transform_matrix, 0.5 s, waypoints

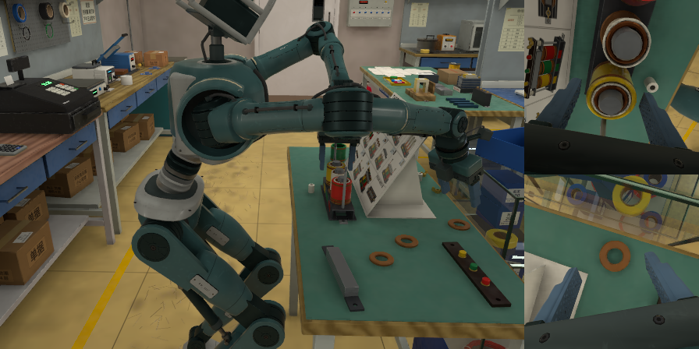R 621 -195 89, 36 21 -91, 49 -87 -1, 74. L 354 1 86, -1 1 -100, -100 1 1, 68. Base. Camera 158 -1161 525, -1 93 -37, 100 1 0
right matrix: 0.793 0.490 0.362 0.621 0.442 -0.872 0.211 -0.195 0.419 -0.008 -0.908 0.089; gripper: 0.074
left matrix: -0.014 -1.000 -0.006 0.354 -1.000 0.013 0.010 0.001 -0.009 0.006 -1.000 0.086; gripper: 0.068
base: 0.000 0.000 0.000

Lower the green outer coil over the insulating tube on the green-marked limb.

left matrix: -0.014 -1.000 -0.006 0.356 -1.000 0.014 0.010 0.012 -0.010 0.007 -1.000 0.151
